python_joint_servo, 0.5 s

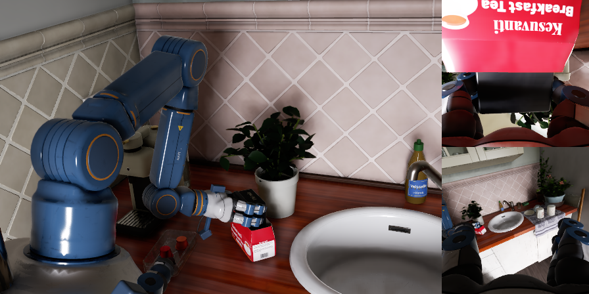R joints 22 21 1 134 80 69 -55, 398 -91 385, 34 94 -7, 90 -35 -25, 115, tips 0 -72 116, 15 70 117, -15 70 117. L joints 85 51 -10 129 140 90 87, 138 585 106, 62 71 -35, -77 64 -6, 80, tips 0 51 116, 15 -50 117, -15 -53 117. Torso joints 341. Camera 626 -460 740, -43 82 -38, 90 43 -8
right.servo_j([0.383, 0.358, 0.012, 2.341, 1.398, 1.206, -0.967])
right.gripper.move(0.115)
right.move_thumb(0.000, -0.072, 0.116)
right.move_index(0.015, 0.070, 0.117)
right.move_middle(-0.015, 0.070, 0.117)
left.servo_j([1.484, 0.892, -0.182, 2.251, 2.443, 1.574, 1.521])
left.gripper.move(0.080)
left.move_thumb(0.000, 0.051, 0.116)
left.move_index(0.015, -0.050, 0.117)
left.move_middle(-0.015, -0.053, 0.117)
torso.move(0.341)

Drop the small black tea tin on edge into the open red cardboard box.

left.servo_j([1.502, 0.944, -0.172, 2.222, 2.433, 1.634, 1.504])
left.gripper.move(0.065)
left.move_thumb(0.000, 0.037, 0.115)
left.move_index(0.015, -0.039, 0.116)
left.move_middle(-0.015, -0.039, 0.117)
